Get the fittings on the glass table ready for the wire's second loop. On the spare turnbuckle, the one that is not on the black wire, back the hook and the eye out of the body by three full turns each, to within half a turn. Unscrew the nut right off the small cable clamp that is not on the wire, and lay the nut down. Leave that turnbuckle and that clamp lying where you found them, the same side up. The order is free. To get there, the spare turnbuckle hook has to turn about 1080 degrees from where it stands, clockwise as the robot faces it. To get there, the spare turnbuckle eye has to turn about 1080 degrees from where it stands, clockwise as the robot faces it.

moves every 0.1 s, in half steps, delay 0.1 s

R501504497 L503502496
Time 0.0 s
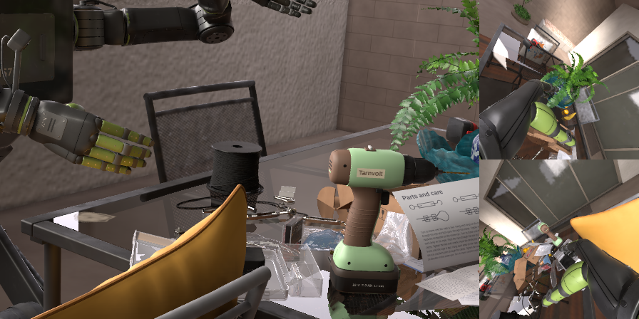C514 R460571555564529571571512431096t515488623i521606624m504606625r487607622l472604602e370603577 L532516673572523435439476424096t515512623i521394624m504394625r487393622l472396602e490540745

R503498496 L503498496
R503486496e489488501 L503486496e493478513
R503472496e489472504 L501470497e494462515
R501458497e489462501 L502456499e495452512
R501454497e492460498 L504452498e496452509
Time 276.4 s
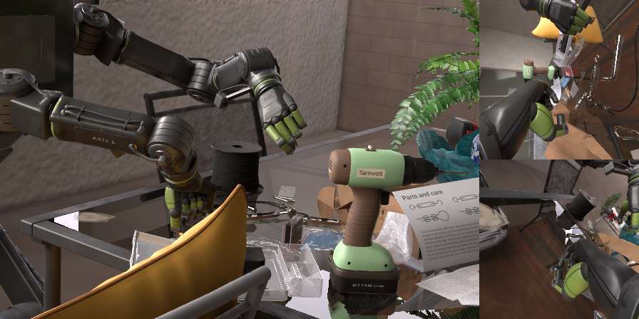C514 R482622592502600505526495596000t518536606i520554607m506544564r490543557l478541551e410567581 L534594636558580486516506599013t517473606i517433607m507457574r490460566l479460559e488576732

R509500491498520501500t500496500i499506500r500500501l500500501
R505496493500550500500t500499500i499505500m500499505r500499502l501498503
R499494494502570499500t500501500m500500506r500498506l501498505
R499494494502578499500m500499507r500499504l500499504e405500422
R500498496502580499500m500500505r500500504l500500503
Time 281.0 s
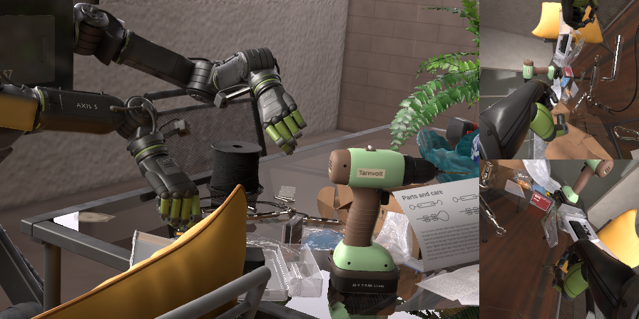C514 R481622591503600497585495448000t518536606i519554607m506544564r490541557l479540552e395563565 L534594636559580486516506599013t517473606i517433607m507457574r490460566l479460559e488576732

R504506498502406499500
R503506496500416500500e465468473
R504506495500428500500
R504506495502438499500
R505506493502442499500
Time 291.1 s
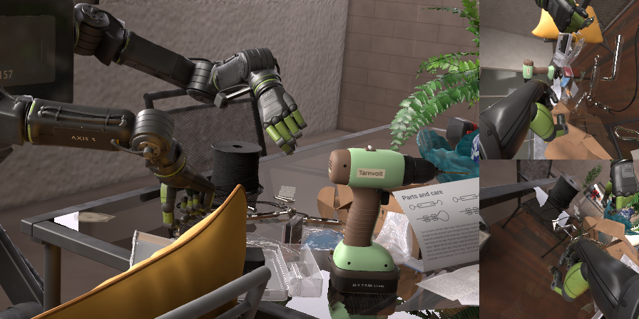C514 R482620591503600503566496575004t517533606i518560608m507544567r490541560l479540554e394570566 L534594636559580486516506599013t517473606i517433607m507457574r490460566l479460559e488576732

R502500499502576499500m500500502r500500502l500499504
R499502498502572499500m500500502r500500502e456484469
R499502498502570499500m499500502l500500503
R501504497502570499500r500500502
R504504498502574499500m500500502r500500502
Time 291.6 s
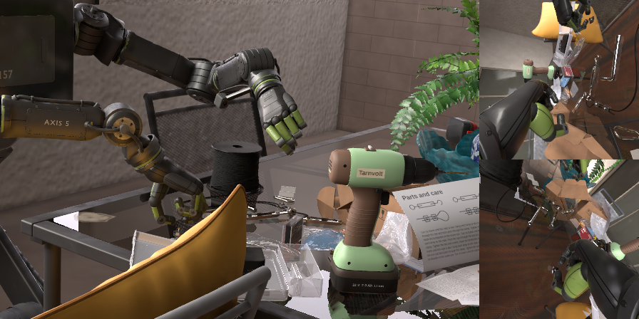C514 R481620591504600500599496516004t517533606i518561608m506544572r490540564l478539559e386567561 L534594636559580486516506599013t517473606i517433607m507457574r490460566l479460559e488576732

R501504497502580499500m500500502l501500501
R501502497500592500500
R501504497500602500500r500500501
R504504498500608500500e565518553
R502504499501610502500
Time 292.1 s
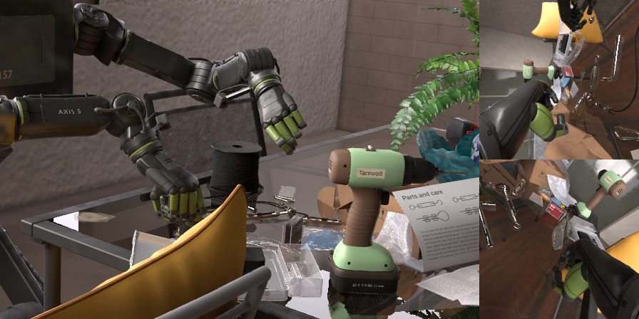C514 R481620591504600497578495437004t517533606i518561608m506544574r490540566l479539560e396574570 L534594636559580486516506599013t517473606i517433607m507457574r490460566l479460559e488576732

R502504499499610503500
R500508500499610503500
R499510503499608503500e568494588
R500512504500594504500e561470574
R503512501499556503500e535472540
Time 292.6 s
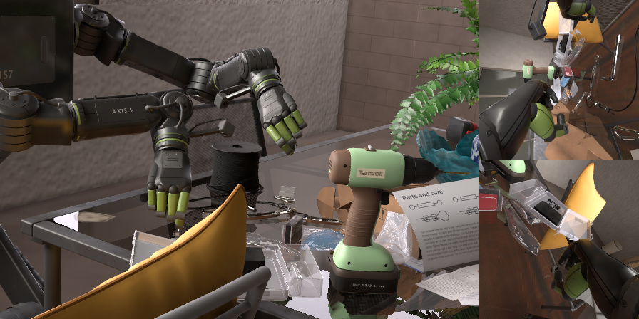C514 R480620592500600495489495401004t517533606i518561608m506544574r490540566l479539560e415573592 L534594636559580486516506599013t517473606i517433607m507457574r490460566l479460559e488576731

R502514499e508488507
hold
hold
hold
Rt500501500i500499500
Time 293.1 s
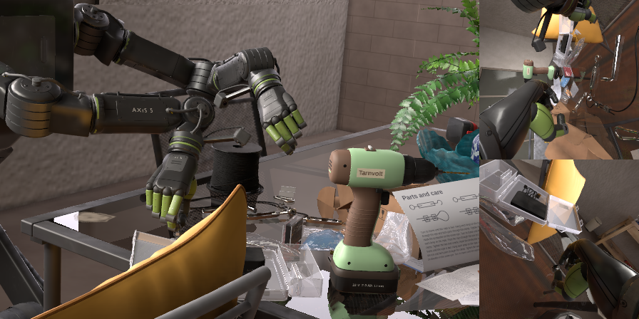C514 R480622592499600494474494404004t517533606i518561608m506544574r490540566l479539560e417572594 L534594636559580486516506599013t517473606i517433607m507457574r490460566l479460559e488576731

R505504497t500505500i500495500
R504504495e496494489
Ri501495500e495492487
R503504496i501495499
Ri501495499
Rt500498499i500498499
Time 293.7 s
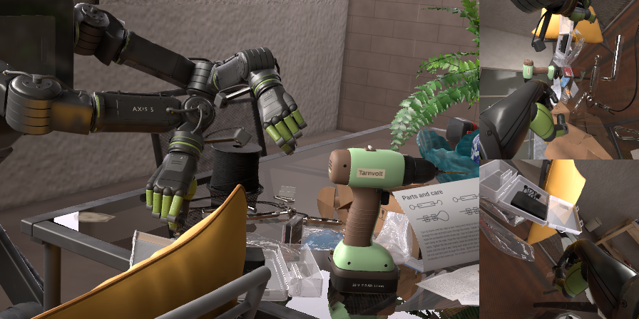C514 R480622592499600494474494404000t517537606i519555608m506544574r490540566l479539560e417570594 L534594636559580486516506599013t517473606i517433607m507457574r490460566l479460559e488576731

Rt500501498i500497498m500500498r500500498l500500498
Rt501502498i500498498m500500497r500500497l500500497
R504508498t501504499i501497499m500500497
R504508498502498499500t501504499m500500497r500500497l500500497e496492484
R504508498502480499500t501505498i501496498m500500497r500500497e487482464
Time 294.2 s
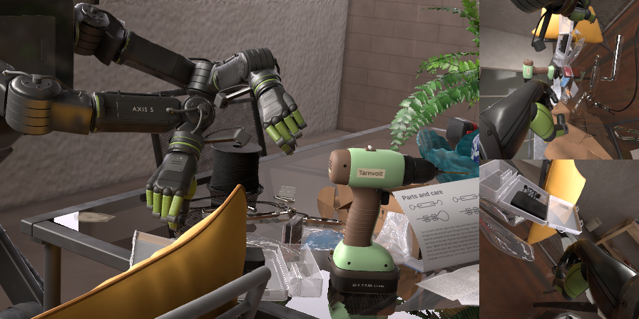C514 R480622592499600494474494404000t518537605i519554608m506544571r490540563l479539557e417570593 L534594636559580486516506599013t517473606i517433607m507457574r490460566l479460559e488576731

R503508496501458502500t501505498i501495498m500500497l501501498e476480447
R502508495501434502500t501506497i501494497m500500497r500500497l501501498e459484429
R502508495500416500500i500494497m500500497l501501498e443484417
R502508495500402500500e430490413
R502508495501394502500m500500497r499501498l500501498e422488415
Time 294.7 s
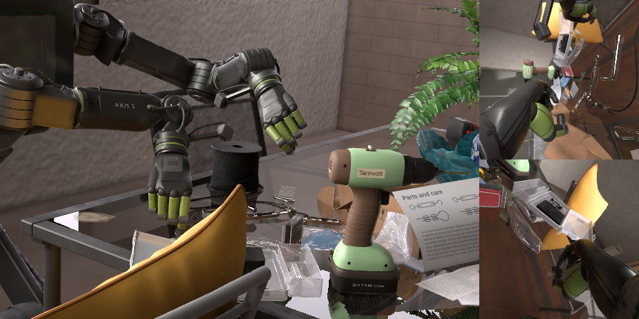C514 R481622591502600494528494404000t518537606i519554608m506544566r491540559l479540553e406566576 L534594636558580486516506599013t517473606i517433607m507457574r490460566l479460559e488576731

R503508496501386502500e414480417
R503506496501384502500e418474429
R502506499500394500500t500505498m500501499r500501498l500501499
R502508499502406499500
R504506498502414499500e464466472
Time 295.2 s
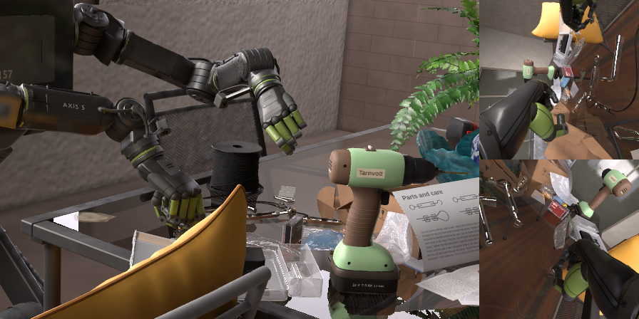C514 R481622591504600498596495472000t518537606i519554608m506545563r490542557l479542552e390561562 L534594636559580486516506599013t517473606i517433607m507457574r490460566l479460559e488576732

R504506495502428499500
R503506494500438500500
R503506494500442500500
R506506494500440500500
R506506494500438500500
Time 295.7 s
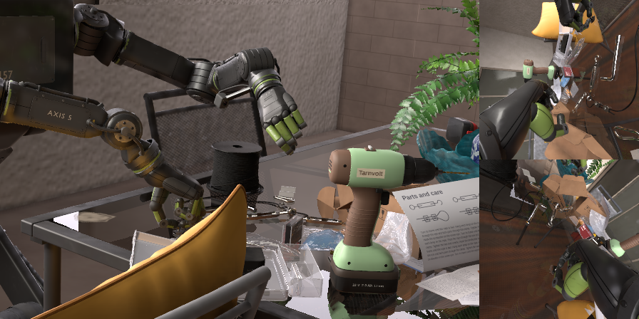C514 R482622591504600501594496535000t518537606i519554608m506545563r490542556l478542551e390560561 L534594636559580486516506599013t517473606i517433607m507457574r490460566l479460559e488576732

R504506495500438500500e508542514
R505506497500436500500e516550525
R507506496500432500500e532542537
R509508495500428500500t501506497r500501500e551518547
R511508494498426501500
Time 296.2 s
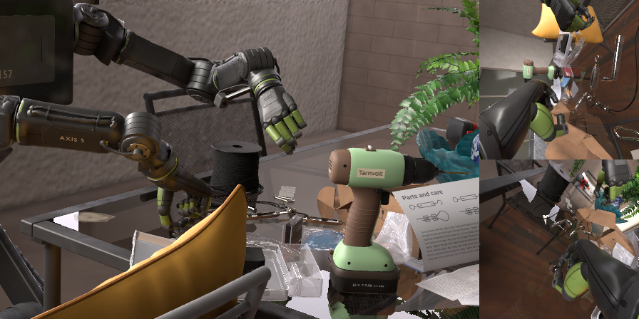C514 R482622592503600504557495582000t518537606i519554608m506545563r490542556l478542551e400570572 L534594636559580486516506599013t517473606i517433607m507457574r490460566l479460559e488576732

R511508494498442501500
R509508495498472501500
hold
hold
R507506492t501505498i501496498
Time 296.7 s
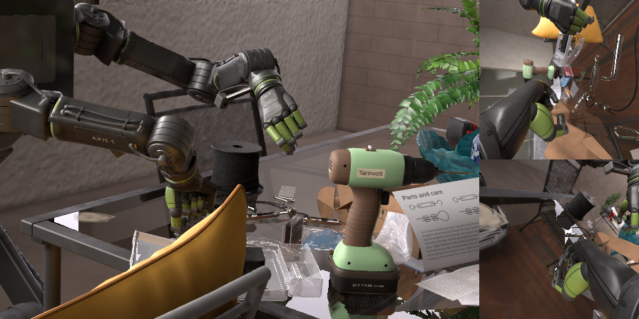C514 R483622592502600504527495596000t518537606i519554608m506545563r490543556l478542551e410567581 L534594636559580486516506599013t517473606i517433607m507457574r490460566l479460559e488576732

R507504492t500502499i500499499
R509502491501500502500t500499500i500501500
R510502493501504502500t500496500i500503500
R506498494500532500500t500495501i499505500
R501496493500560500500t500498500i499506500m500499504r500498502l500499501
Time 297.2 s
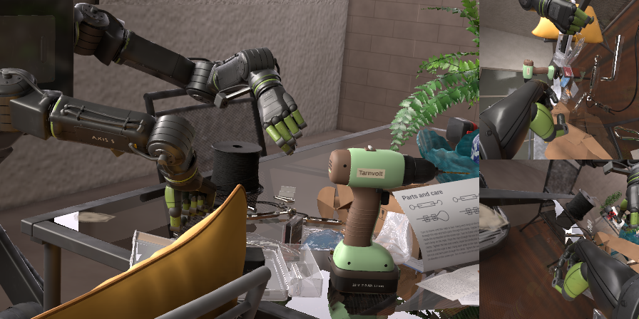C514 R483621592501600504531496595001t518535606i519556608m506545563r490543556l478542551e407568577 L534594636558580486516506599013t517473606i517433607m507457574r490460566l479460559e488576732

R498494492502574499500m500498507r500499504l500499503
R500496496502580499500m500498508l500499503e410500431
R501500497502580499500m500500506r500499507l501498506
R500502500504576498500t500499501m500501504r500499505
R502502499502572499500m500500502r500499505
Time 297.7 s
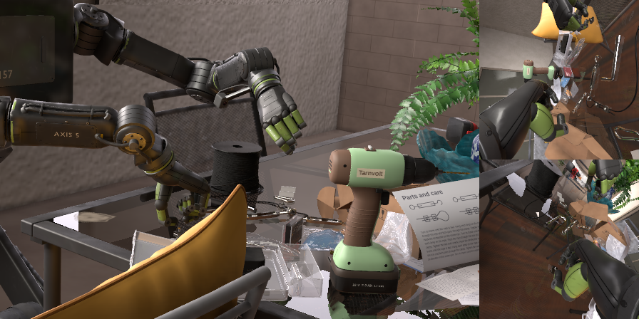C514 R482620591504600501585496552004t518534606i518561608m506543572r490541563l479540556e388569563 L534594636559580486516506599013t517473606i517433607m507457574r490460566l479460559e488576732

R501502497503572501500m500500502l500500502e473494483
R499504498503574501500
R501504497502578499500
R503502496500584500500
R503502496500596500500
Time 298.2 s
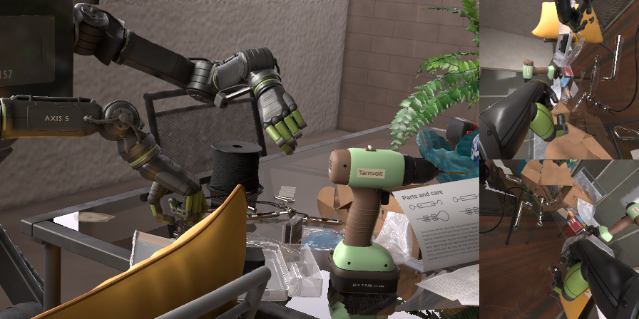C514 R481620591504600499599496485005t518533607i518561608m506543574r490540566l479539559e387572563 L534594636559580486516506599013t517473606i517433607m507457574r490460566l479460559e488576732

R501504497500606500500
R502504499500610500500e566516555
R502504499498610501500
R500506500499610503500
R500508500499608503500
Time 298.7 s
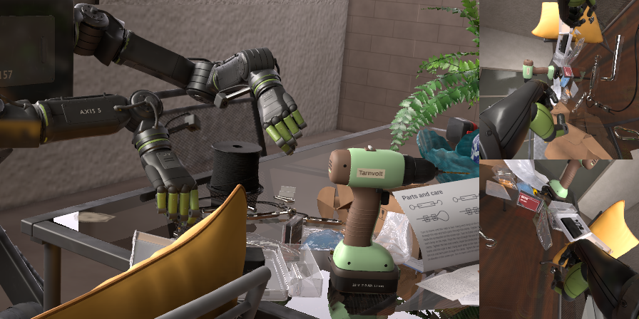C514 R481620591503600496542495410005t518533607i518561608m506543574r490540566l479539559e405577580 L534594636559580486516506599013t517473606i517433607m507457574r490460566l479460559e488576732

R501510502499606503500e567486584
R501512502501588502500e557462562
R501512502501548502500e531468528
R502512499e505488502
Re498498492
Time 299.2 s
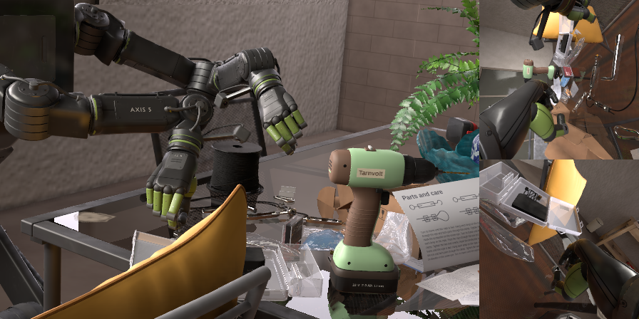C514 R480621592499600495473495404005t518533607i518561608m506543574r490540566l479539559e417572594 L534594636558580486516506599013t517473606i517433607m507457574r490460566l479460559e488576731

R504506498
R504506498
hold
Rt500505500i501495500
hold
R504506498i501495500e497494490
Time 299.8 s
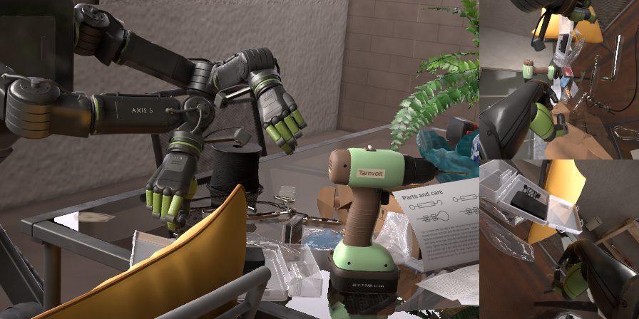C514 R480622592499600495474495404001t518535607i518559608m506543574r490540566l479539559e417572594 L534594636559580486516506599013t517473606i517433607m507457574r490460566l479460559e488576731

Ri500495500
Rt500497500i500499500
Rt500499498i500498498r500500499
Rt501502497i501497497m500500497r500500497l500500498
Rt501505497i501495497l501500497
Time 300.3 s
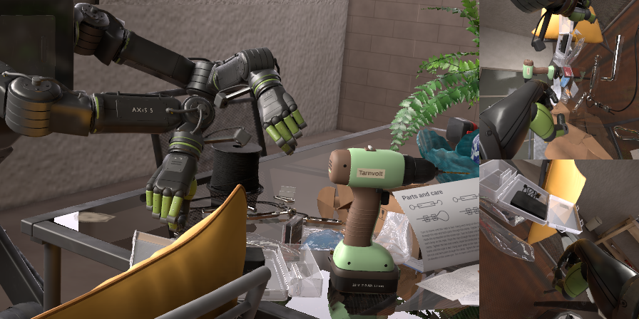C514 R480622592499600495474495404000t518535606i519555607m506543574r490540566l479539559e417571594 L534594636559580486516506599013t517473606i517433607m507457574r490460566l479460559e488576732

Rt500502499i500498499m500500497r500500497
Rt500503499i500497499m500500497r500500497l501500498
Ri500496499m500500497r500500497l500500498
Rt501504499m500500497r500500497l500500498
Rt500505498i501495498m500500497r500500497l500500498
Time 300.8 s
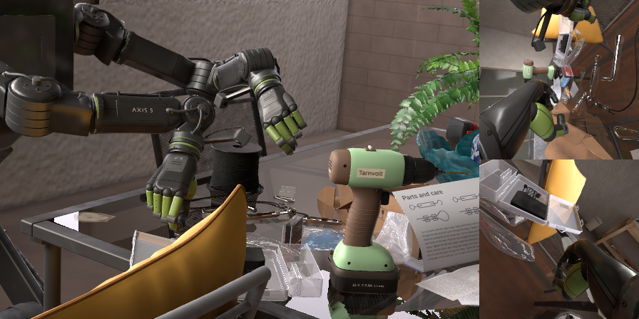C514 R480622592499600495474495404000t518536605i519554607m507544569r490540561l479539555e417571594 L534594636559580486516506599013t517473606i517433607m507457574r490460566l479460559e488576731

Rt500506498m500500497l500501498
Ri501494497m500500497r500501498l500501498
R504508498m500500497
R503508496500492500500e496490480
R503508496500472500500m500501498r499501499l500501499e486480458
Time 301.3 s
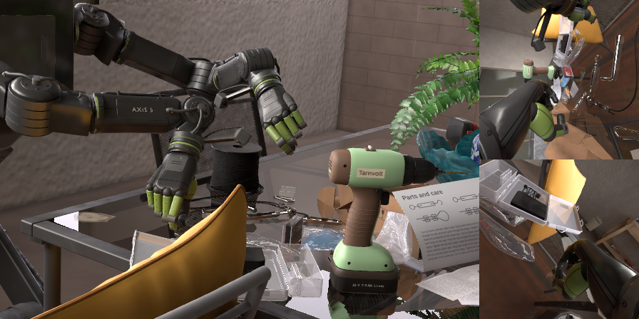C514 R480622592499600495474495404000t517536606i519554607m507544564r491541558l479540552e417570593 L534594636559580486516506599013t517473606i517433607m507457574r490460566l479460559e488576731

R503508496501450502500e469482439
R502508495501428502500e454484425
R502508495501412502500r500501499l500501499e441484416
R502508495501400502500e428490414
R503508496500392500500e420488416
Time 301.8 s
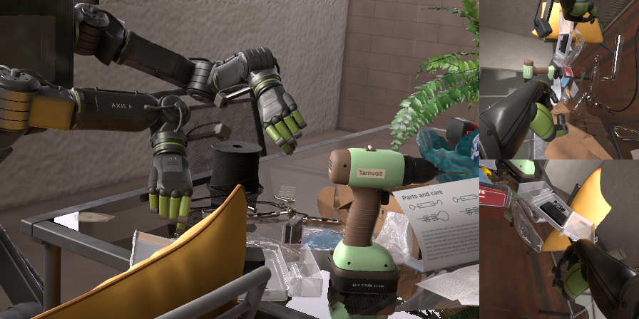C514 R481622591501600495534495406000t517536606i519554607m507545563r490542557l478542551e405566575 L534594636559580486516506599013t517473606i517433607m507457574r490460566l479460559e488576731

R503508496500386500500e417482422
R504508498501388502500e421474434
R502508499502398499500e437472450
R502508499502408499500
R503508496500418500500
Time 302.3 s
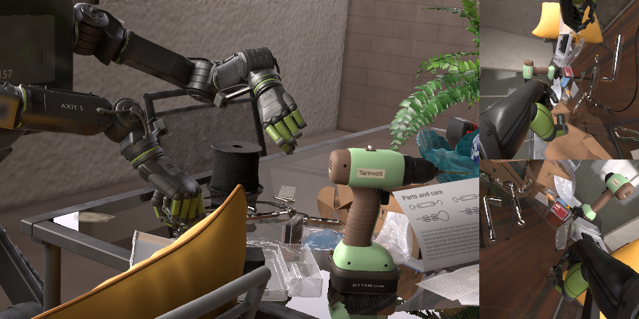C514 R481622591504600498597495477000t517536606i519554607m507545563r490542556l478542551e389561561 L534594636559580486516506599013t517473606i517433607m507457574r490460566l479460559e488576732

R504506495500430500500
R505506493502440499500
R505506493502442499500
R506506494500440500500
R506506494500438500500e507530510
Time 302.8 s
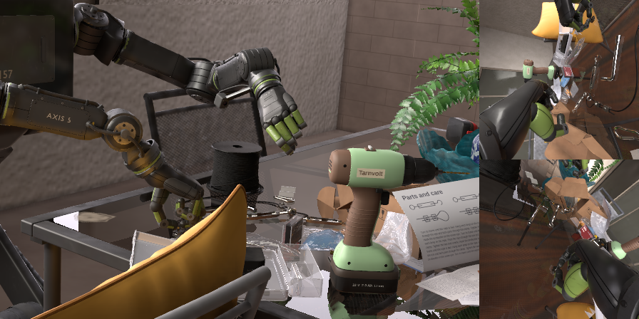C514 R482622591504600501592496538000t517536606i519554608m507545563r490542556l478542551e390561561 L534594636559580486516506599013t517473606i517433607m507457574r490460566l479460559e488576732

R506506494500438500500e512544518
R505506497500436500500e522548529
R507506496500432500500
R509508495498426501500
R511508494498426501500
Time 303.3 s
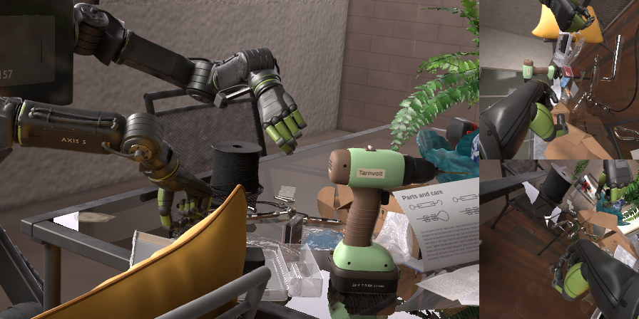C514 R482622591503600504554495584000t517536606i519554608m507545563r490542556l478542551e402569573 L534594636559580486516506599013t517473606i517433607m507457574r490460566l479460559e488576732

R509508495498450501500
hold
R507508492500496500500
hold
hold
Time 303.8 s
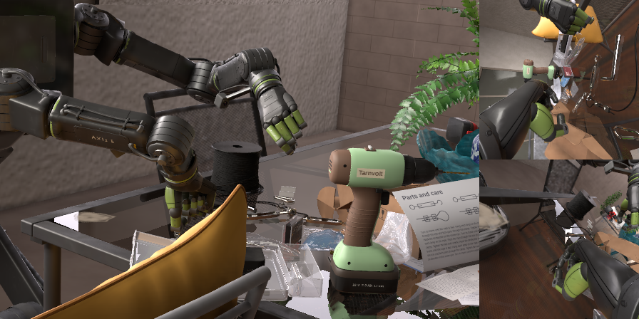C514 R482622592502600505527495596000t517536606i519554608m507545563r490542556l478542551e410567581 L534594636559580486516506599013t517473606i517433607m507457574r490460566l479460559e488576732

R510506493499500503500t501505498i501495497r500501500
Rt500502499i500498499
R508504493t500499500i500501500r500499500
R508502493500506500500t500497500i500503500r500499500
R505498493500532500500t500495500i499505500
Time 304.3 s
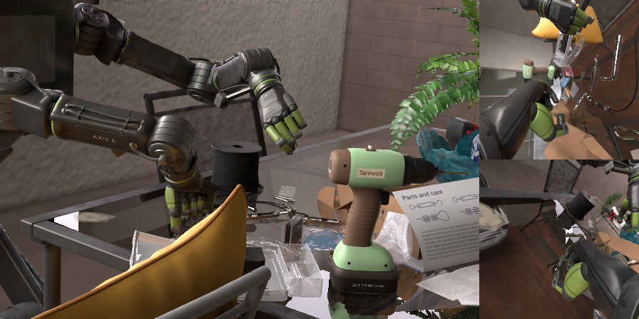C514 R482622592501600504527496596000t517536606i519554607m507545563r490542556l478542551e410567580 L534594636558580486516506599013t517473606i517433607m507457574r490460566l479460559e488576732

R503494494502560499500t500498500i499506500m500499503r500499502l500499502
R499494494502574499500m500499507r500499504l500499503
R500496496502578499500m500499509l501498506
R501500497502578499500r500499506l500499504
R500502500504576498500m500500502l500500503
